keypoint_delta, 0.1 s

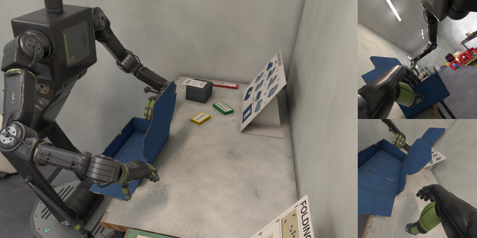R -101 754 822, 16 97 16, 61 -22 76, 78, tips 15 0 124, 21 93 125, 4 93 125, -12 94 122, -28 95 107. L -102 767 1261, -23 64 -73, 21 77 61, 24, tips 15 -30 125, 21 -69 127, 3 -69 127, -13 -67 122, -27 -65 109. Base. Camera 1614, 2 52 86, 100 -4 0

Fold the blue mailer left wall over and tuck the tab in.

R501500500496502497502500503t500500500i500500500m500500500r500500500l500500499 L498510496497493497504518515t500500500i500511498m501511498r500505499l500500500 B500500500
